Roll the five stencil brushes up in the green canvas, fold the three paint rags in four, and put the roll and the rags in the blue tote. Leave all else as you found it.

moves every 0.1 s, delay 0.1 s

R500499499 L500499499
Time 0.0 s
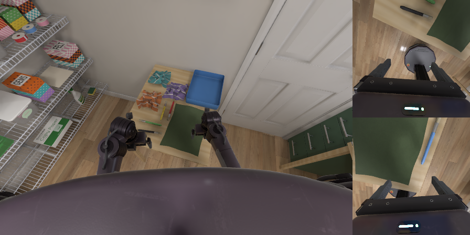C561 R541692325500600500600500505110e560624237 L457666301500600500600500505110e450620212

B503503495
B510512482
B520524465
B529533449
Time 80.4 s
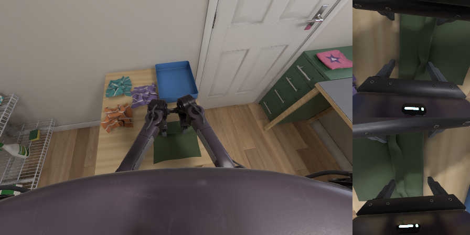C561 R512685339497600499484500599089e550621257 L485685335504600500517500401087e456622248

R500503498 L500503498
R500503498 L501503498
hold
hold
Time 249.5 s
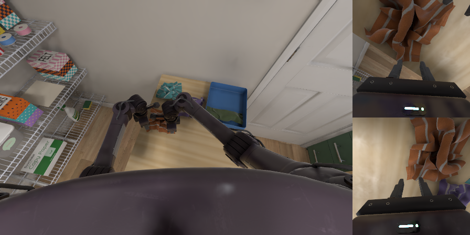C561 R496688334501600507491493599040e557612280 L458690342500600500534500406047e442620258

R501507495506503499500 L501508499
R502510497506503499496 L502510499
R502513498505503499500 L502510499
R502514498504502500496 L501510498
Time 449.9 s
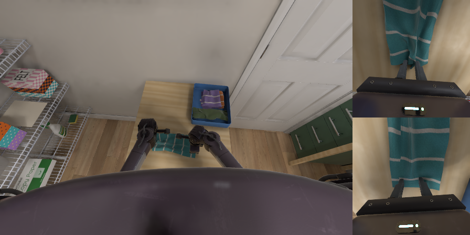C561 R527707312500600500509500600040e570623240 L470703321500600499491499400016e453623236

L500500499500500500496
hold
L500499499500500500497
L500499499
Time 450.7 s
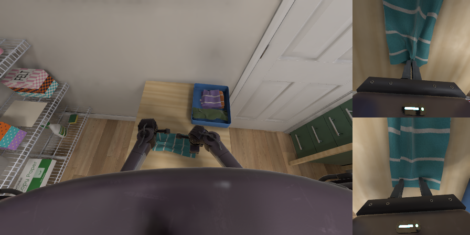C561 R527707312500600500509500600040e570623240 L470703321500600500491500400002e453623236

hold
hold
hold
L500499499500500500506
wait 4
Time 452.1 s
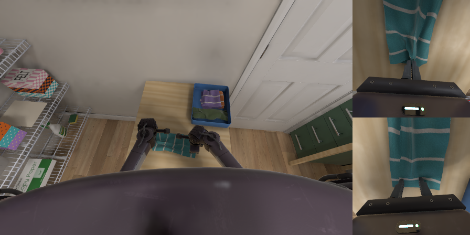C561 R527707312500600500509500600040e570623240 L470701321500600500491500400002e452624235

L498490497
L498490498
L498491499
L499494499
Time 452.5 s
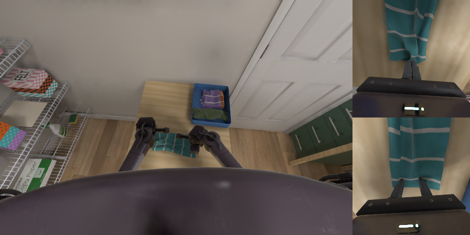C561 R527707312500600500509500600040e570623240 L469697320500600500491500400002e451624234

L500497499
hold
hold
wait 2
L499499497
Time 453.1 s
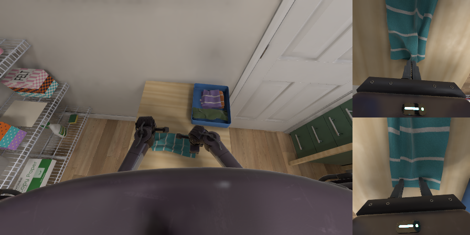C561 R527707312500600500509500600040e570623240 L469696320500600499491500400002e451624234

L499499494
L498500491
L498501489
L497501488
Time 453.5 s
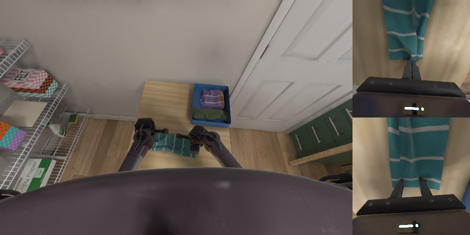C561 R527707312500600500509500600040e570623240 L468696316500600500491500400002e450624231

L497501488
L498502491
L499503494
L500505498
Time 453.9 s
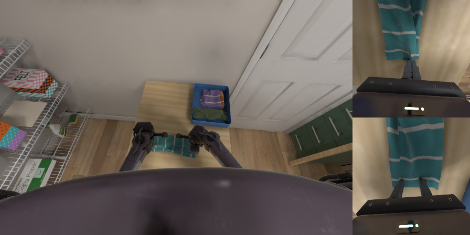C561 R527707313500600500509500600040e570623240 L467698313500600500491500400002e449623227

L501508501
L502509503
L501509504
L501508504
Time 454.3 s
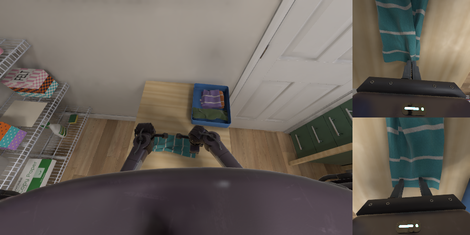C561 R527707313500600500509500600040e570623240 L468701314500600499491499400002e451623229

L501507503e508500507
L501505503e507500505
L501504502
hold
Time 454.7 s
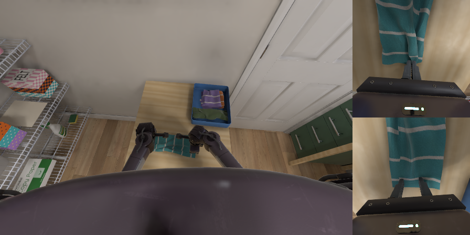C561 R527707313500600500509500600040e570623240 L468704316500600499491499400002e453623232

hold
hold
L499502499500500500538
hold
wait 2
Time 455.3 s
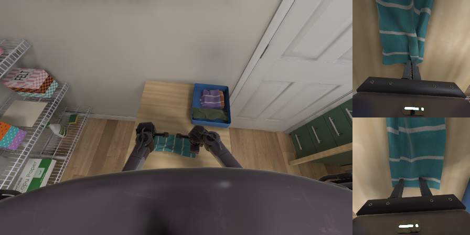C561 R527707313500600500509500600040e570623240 L468704316500600499491499400013e453623232

hold
hold
hold
hold
L500498499
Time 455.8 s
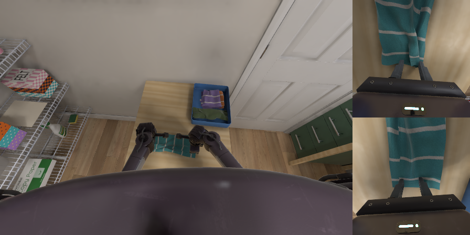C561 R527707312500600500509500600040e570623240 L468704316500600499491499400040e453623232

hold
L500497499
L499495499
L499491500
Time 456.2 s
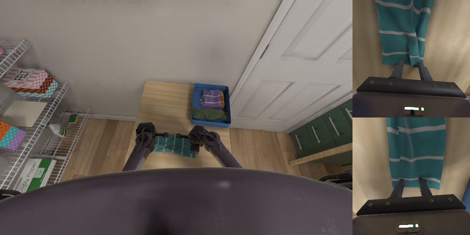C561 R527707312500600500509500600040e570623240 L468703316500600499491499400040e452623231

L498488500
L497487500
L498489500
L499493500
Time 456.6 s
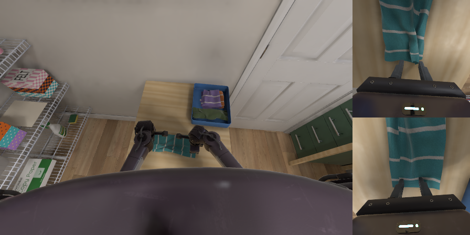C561 R527707312500600500509500600040e570623240 L467698316500600500491500400040e451623231

hold
hold
hold
R500498499 L500497500501500500500
R499496499501501500500 L499494500502500500500
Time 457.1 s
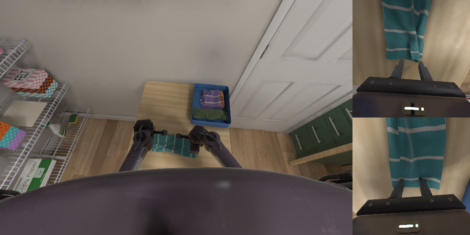C561 R527706312500600500509500600040e570623240 L467697317500600500491500400040e450624230

R499492500 L497491500503500500500
R499489500502501500500 L496488501504499499500
R499487500503502500500 L496486502505499499500
R499487499503503500500 L496484502506499499500
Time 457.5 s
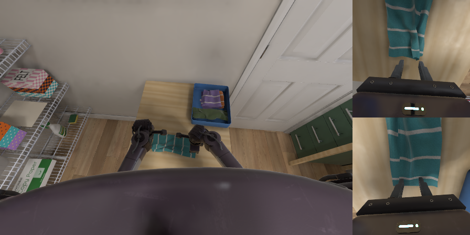C561 R527703313500600502510498599040e572623238 L466693317501600505492505400040e449623227

R499487500503503500500 L495484502506498500500
R498489500502502500500 L495484502505498500500
R498492500502503500500 L496485503504499499500
R498494500502504500500 L496486503503499499500
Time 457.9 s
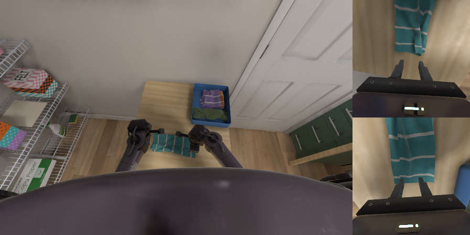C561 R526698313500600506515494599040e573622236 L464686319501599513494513401040e448623224

R498496501502505500500 L496487502502500500500
R496497501502506500500 L495487503502500500500
R495496501502508500500 L495487504503499500500
R494496501502510501500 L496486504503499500500
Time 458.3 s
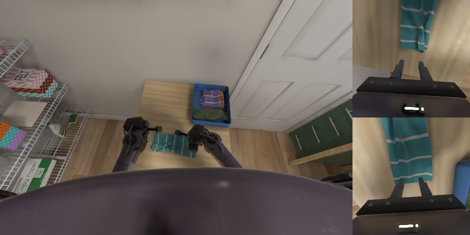C561 R525696314501600509523491597040e574622236 L462680320502599516495517401040e446623223

R493496501502511501500 L496486504503499499500
R493496501502512501500 L495485504503499499500
R492497501502513501500 L495485505502500500500
R491497501502515502500 L494485505502500500500
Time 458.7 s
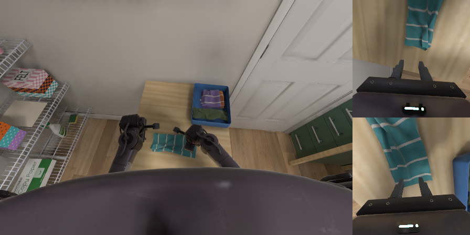C561 R522695315501599512540489591040e574622237 L460674323502598521497521402040e446623223

R491497502502516502500 L494485506503499500500
R490497502502516502500 L495486505503499500500
R490497502502516502500 L495485505
R490497502502517502500 L495485505502500499500
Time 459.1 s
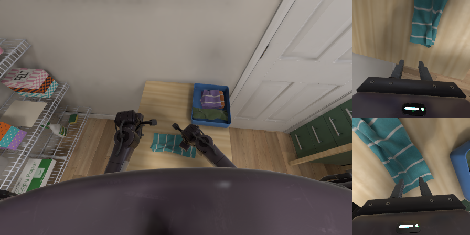C561 R517694316502599514563488576040e572623238 L458667326502597524497524403040e445623224

R490497502502518503500 L495485506503499499500
R489498502502517503500 L495486506
R489498502502517503500 L495486506502500500500
R489497502502518503500 L495486506502500500500
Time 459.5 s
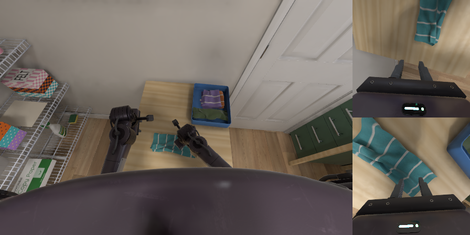C561 R513693317502599516580489559040e570623240 L455662328503596527498527404040e446623225

R490497502502518503500 L496486505502499500500
R490498502502517503500 L496487505502499500500
R490498502502516503500 L496488505
R490498502502516503500 L496488505502500500500
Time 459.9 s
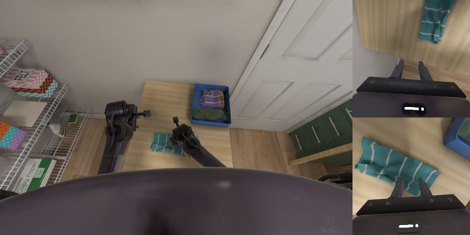C561 R509692318502598519593492535040e567623242 L453656331503595530499530405040e446623227

R491498501502515503500 L496489504
R492498501502514503500 L497490503501500499500
R492499501501513503500 L497490504501499499500
R493499501501512502500 L498491504
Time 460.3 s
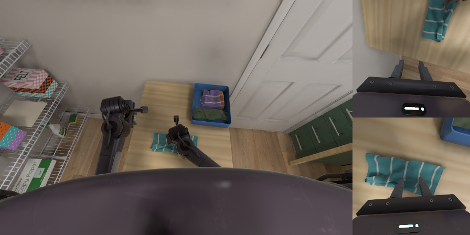C561 R505691319502598521599495513040e563624243 L452651333504595532500532405040e447623229

R494498501501511502500 L497492503501500500500
R494498501501509502500 L498493502
R495499500501508502500 L499495501501500500500
R497499500501506501500 L499496501
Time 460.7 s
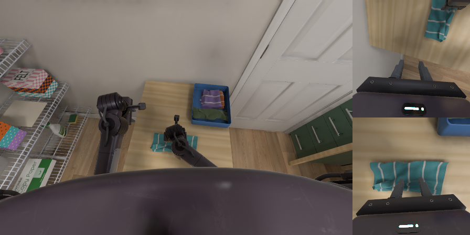C561 R502691320502598522600499496040e561624244 L451648335504594533500533406040e447624231

R498499500501504501500 L500497500
R499499500500502501500 L500497500501500500500
R500500499
R500500499500501500500
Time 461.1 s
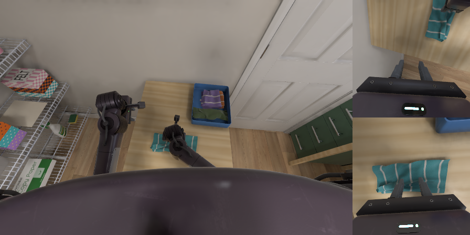C561 R501691320502598522600500492040e560624244 L450647335504594534500534406040e447624231

hold
hold
R501499499
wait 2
L502500499
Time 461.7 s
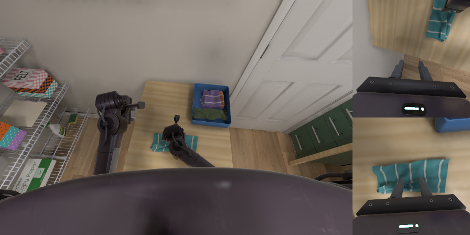C561 R501691320502598522600500491040e560624245 L450647335504594534500534406040e447624231

hold
L501499499
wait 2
R500500499500500500540
R500502499500500500540
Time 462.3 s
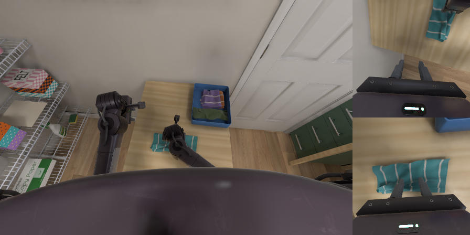C561 R501691320502598522600500491040e560624245 L450647335504594534500534406040e447624231

R500503500501500500540
R499504500501500500540
R499505500500500500540
R499506501500500500532
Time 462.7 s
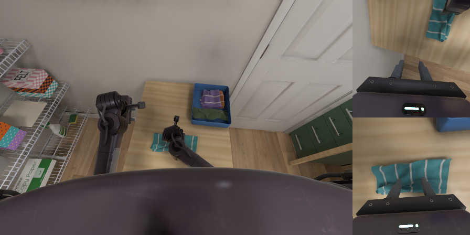C561 R500693320502597522600500491067e559624245 L450647335504594534500534406040e447624231

R499506501
R499505500
R499503499
R500502499
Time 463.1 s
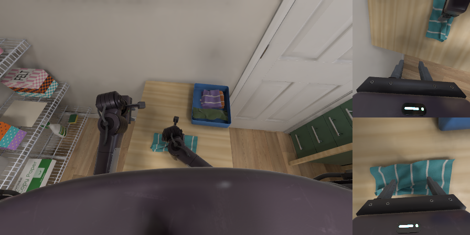C561 R500696321502597523600500491084e557624245 L451647335504594534500534406040e447624231

hold
hold
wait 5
R501502500
R501505502
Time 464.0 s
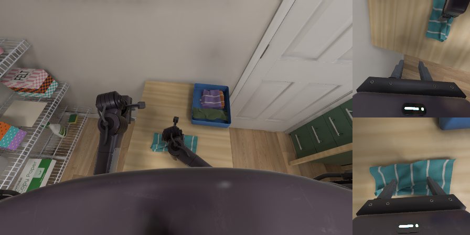C561 R500697321502597523600500491084e557624245 L451647335504594534500534406040e447624231

R501509503500501501500
R500511504
R500511503
R501510502
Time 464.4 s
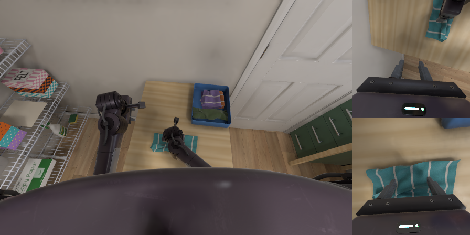C561 R500701323502597522599500490084e554623245 L451647335504594534500534406040e447624231

R500509500
R500508499
R501508499
R501508499
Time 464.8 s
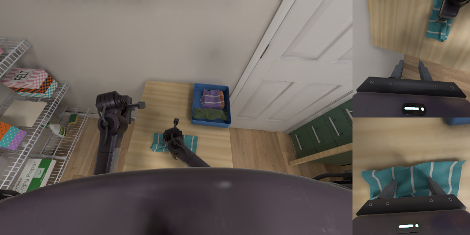C561 R500705323502597522599500490084e552623245 L451647335504594534500534406040e447624231

R500505499
R500503500
hold
R501503499
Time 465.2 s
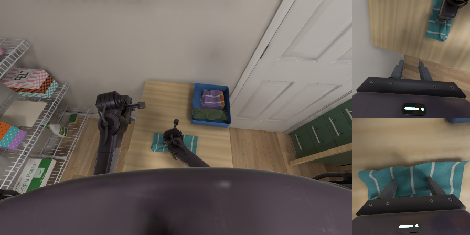C561 R500706323502597523599500490084e552623246 L450647336504594534500534406040e447624231

hold
hold
hold
R501503499500501500497
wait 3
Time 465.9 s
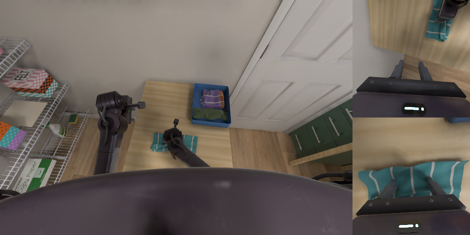C561 R500706323502597522599500489082e551623246 L450647336504594534500534406040e447624232

R501503499500500500497
hold
R501503498500500500497
hold
